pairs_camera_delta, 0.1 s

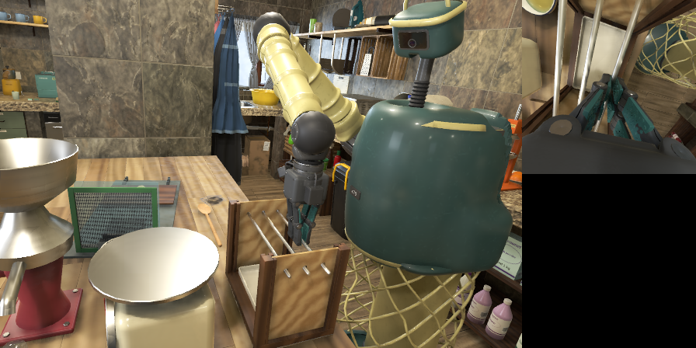R 86 134 720, -8 94 34, 94 -4 34, 7. Base. Camera 557, 8 -94 -34

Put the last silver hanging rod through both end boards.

position x=-3 y=-4 z=+7 rotation rx=+0.1 ry=+0.0 rz=+0.1 grip=-7 | base forward=+0 left=+0 turn_left=+0.0
